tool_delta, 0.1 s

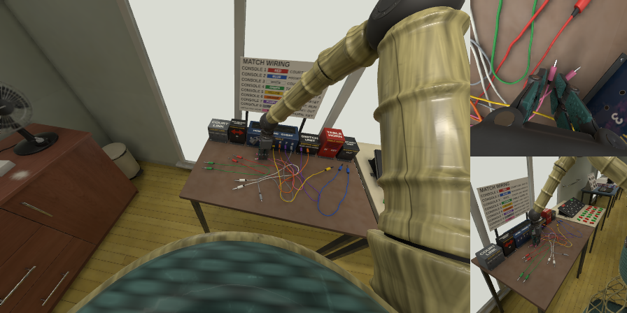R 158 660 605, 1 100 -1, 3 1 100, 19. Base. Camera 698, 0 74 67, 100 0 0

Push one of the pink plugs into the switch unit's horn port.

R500500500500500500499 B500500500
